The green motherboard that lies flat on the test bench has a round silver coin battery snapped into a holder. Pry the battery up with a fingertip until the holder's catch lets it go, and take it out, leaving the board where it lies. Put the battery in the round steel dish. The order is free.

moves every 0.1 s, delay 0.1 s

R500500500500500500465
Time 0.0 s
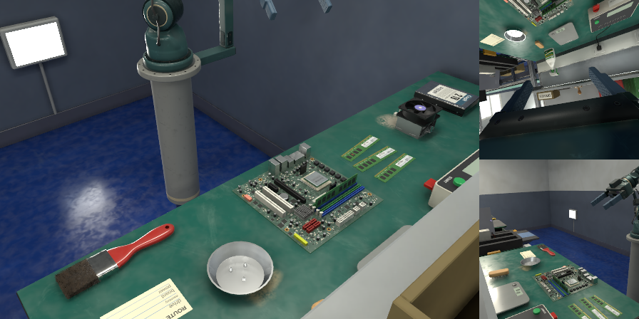C537 R530565457531553421593501537110

R500501499501502498500
R499503497503504496500
R498506493505507493500
R497509491506510489500
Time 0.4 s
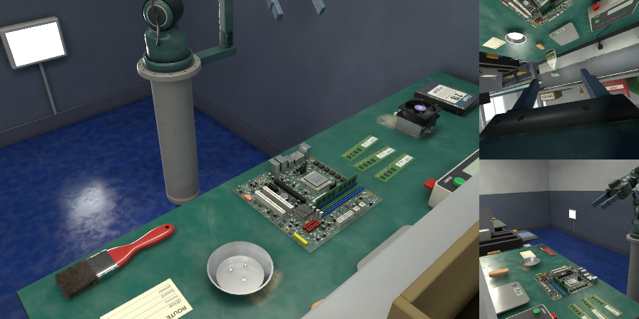C537 R530566456530554421594496533075

R496511490507512487500
R496512490508513487500
R496512489508513487500
R497512489508513487500
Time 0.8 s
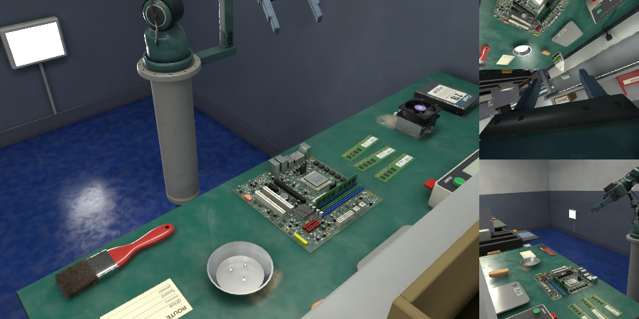C537 R528570452526557422596478516075

R497512489508513487500
R497511489507514487500
R496512490507514487500
R496513490507514487500
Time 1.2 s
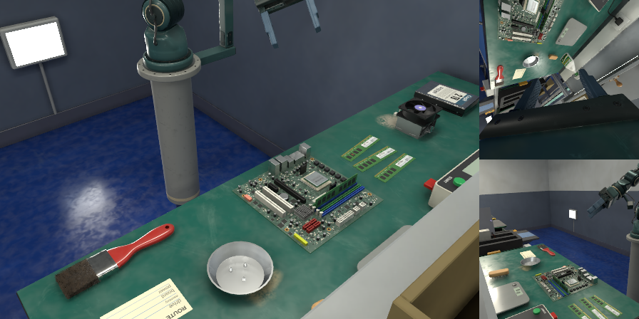C537 R527575447523560424591460495075

R496513490507514487500
R497512490506514488500
R497512490506514488500
R497513490506514488500
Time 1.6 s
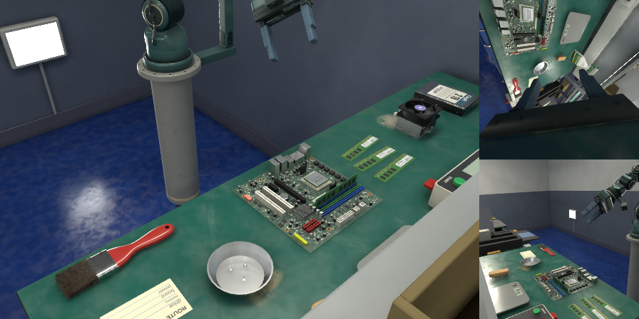C537 R526580443519564425580446474075

R496513490506514487500
R496513490506515487500
R496514490506515488500
R497513491506515489500
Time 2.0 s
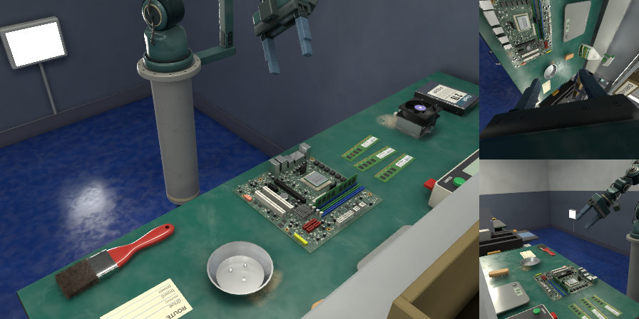C537 R524586439516567427562436454075

R497513491506515488500
R497513491506515488500
R497514491505515488500
R497513491505515489500
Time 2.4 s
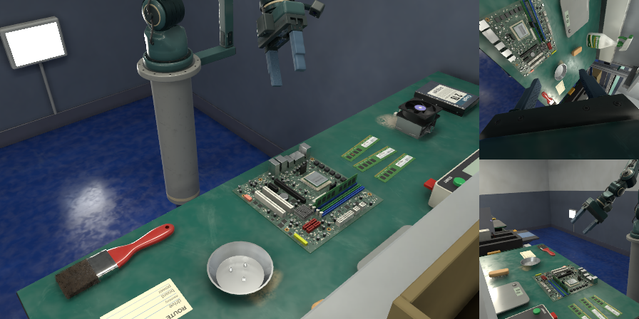C537 R523591436512571430540432438075

R497514491505515488500
R497514491505516488500
R496514491505516489500
R497513492504516489500
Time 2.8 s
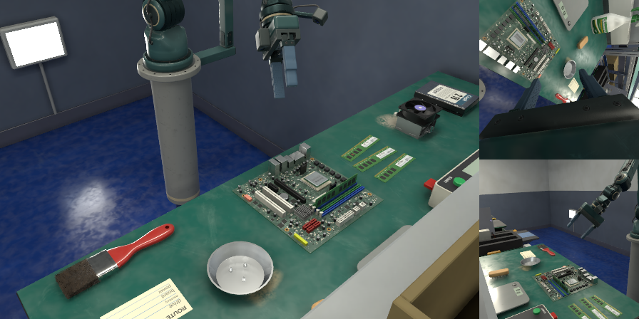C537 R522596432509574433514432428075

R497514492504516489500
R498514492504516489500
R497514492505516489500
R497514493504516489500
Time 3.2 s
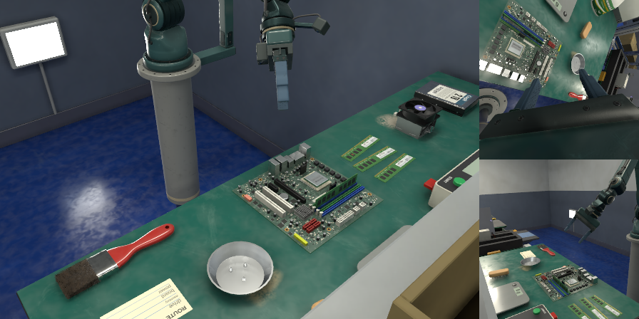C537 R521602429506576436487437424075

R497514493504516489500
R497514492504517490500
R497514492504517490500
R498514493503517490500
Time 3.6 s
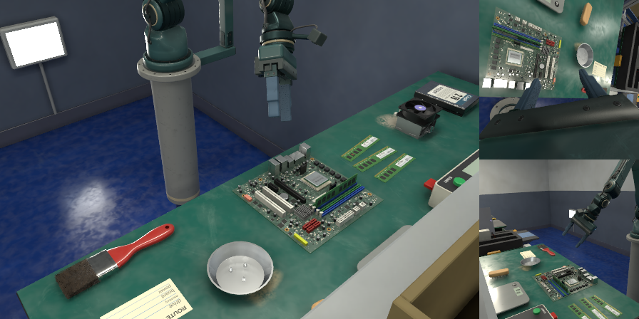C537 R520608426503580439461445426075

R498514494503517490500
R498514494504517490500
R498514494504517490500
R498514494503517490500
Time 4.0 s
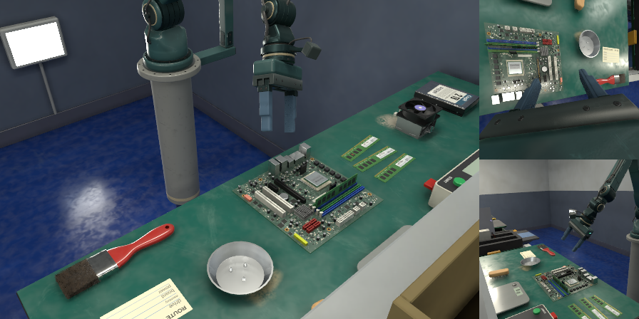C537 R519613423500582443437456436075

R497514494503517491500
R498514494503517491500
R498513494503518491500
R498514495503518491500
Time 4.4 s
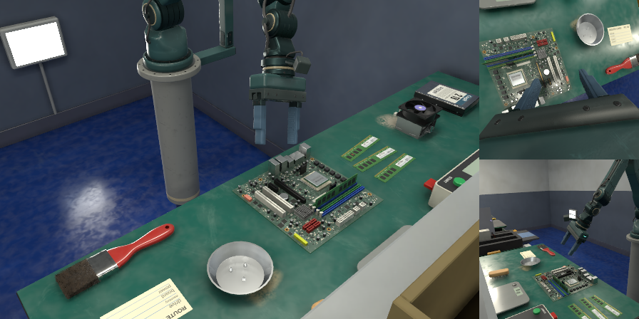C537 R518619421498585447419467451075

R498513495502518491500
R498514495502517491500
R498513495502518491500
R498514496503518491500
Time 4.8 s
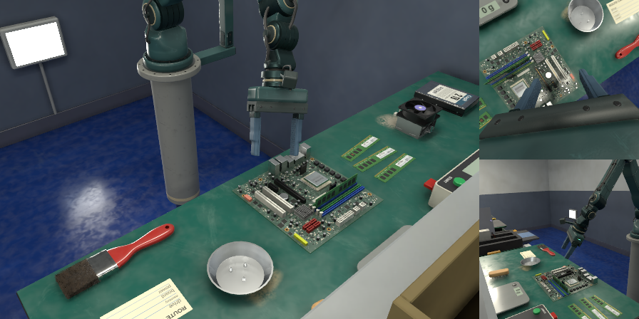C537 R517624419496587451406480473075

R499513496502518492500
R498514496502518492500
R499513496502518492500
R499513497502518492500
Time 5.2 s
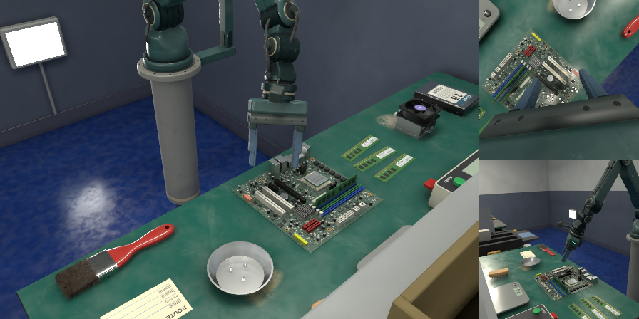C537 R516630417494589455400491497075

R499515496502516493500
R499519495502512495500
R498522495501506497500
R499521496500502499500
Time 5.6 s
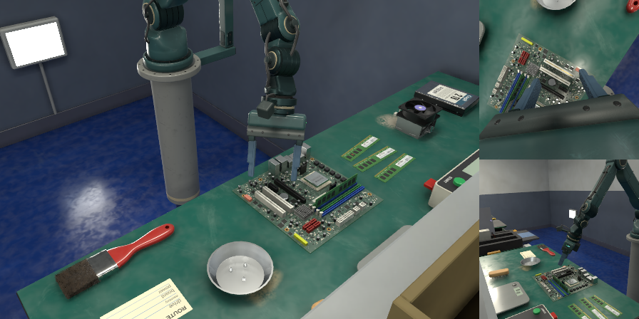C537 R516636415493591459401500517075

R499515497
R500507498
hold
hold
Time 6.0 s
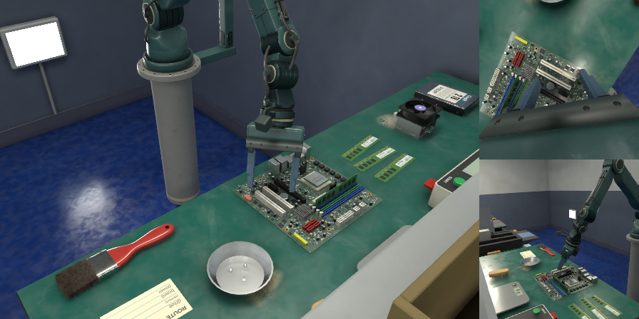C537 R516641414493591459402500517075

R500501501
R501503503
R501505505
R501506504
R501506503
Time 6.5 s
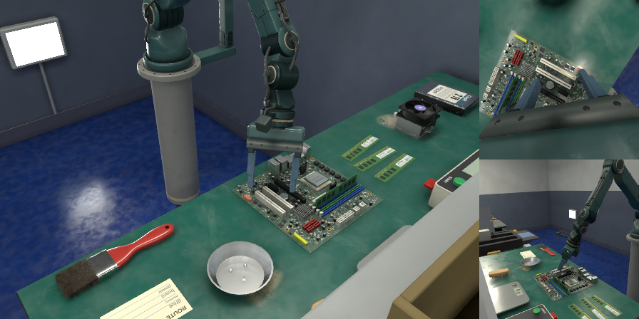C537 R516642415493591459401500517075

R501508502
R500510501
R500511500
R500509500
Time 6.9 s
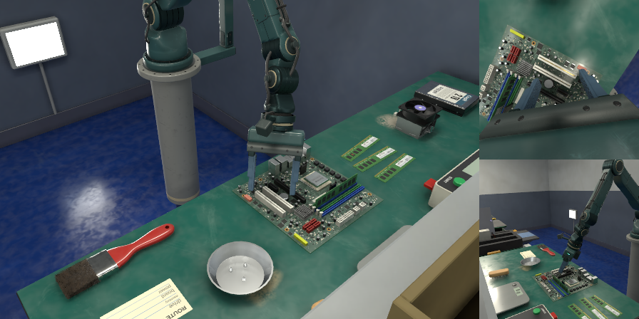C537 R516646416493591459401500517075

R500506500
R500503500
hold
hold
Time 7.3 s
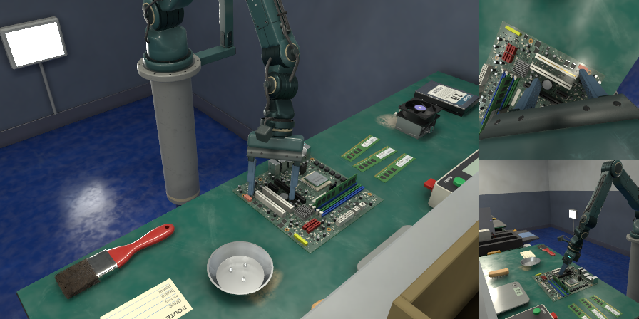C537 R516648416493591459401500517075

R500500500500501500493
hold
hold
hold
R500501500
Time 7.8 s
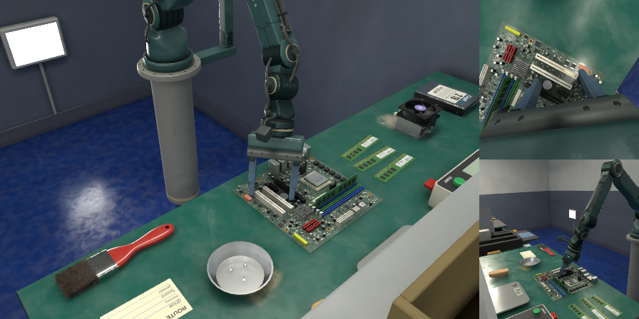C537 R516648416493591458402501518071

hold
hold
R500501500500500500507
R500501500500500499500
R500500500
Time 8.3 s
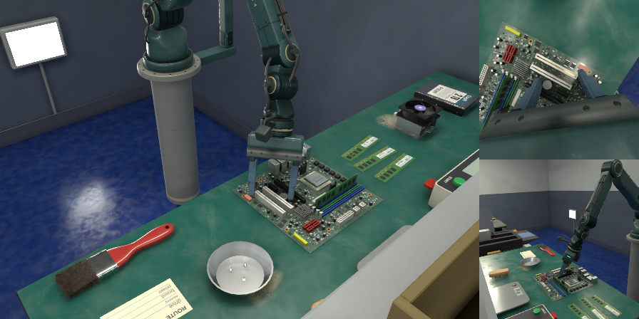C537 R516648416493591458402500518071

R501500499500500498510
hold
R500500500499500498490
hold
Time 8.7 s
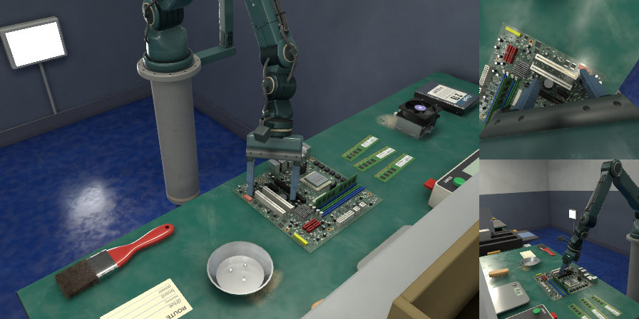C537 R516648416495591458402502518079

R500500500500500499500
hold
hold
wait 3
R501497500
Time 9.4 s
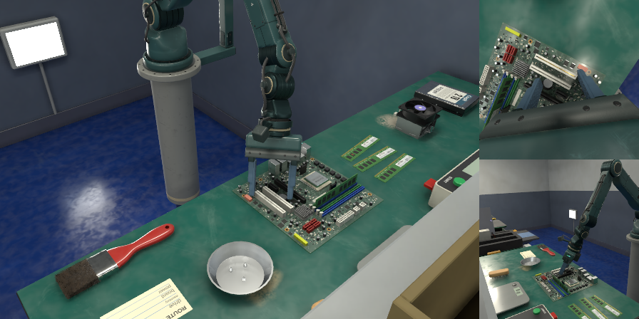C537 R516648416495591458402503518069

R501494500
R500492500
R500491499500498500500
R500494497500492500500
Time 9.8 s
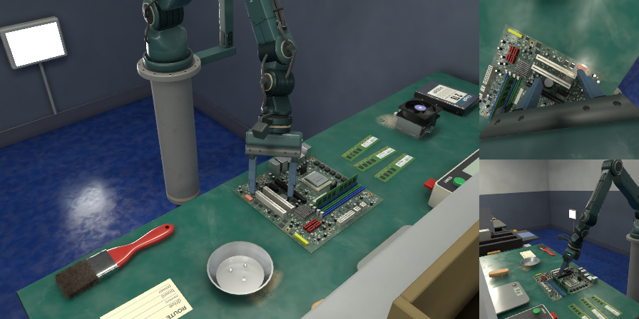C537 R516646416496591458402504518069

R500497496501486501500
R501499495501482501500
R502499494501481501500
R501499494501481501500
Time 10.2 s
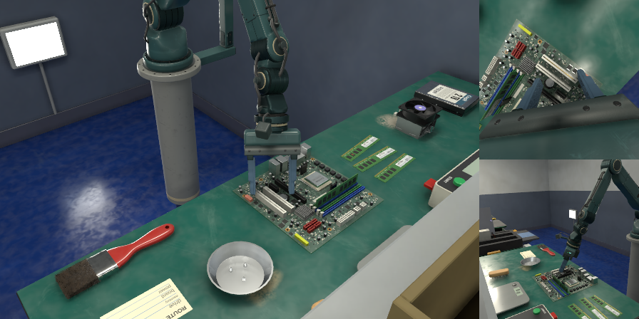C537 R516645414503591459400503498069

R502499495501481501500
R502500495501481501500
R503501495501481501500
R503501495501481501500
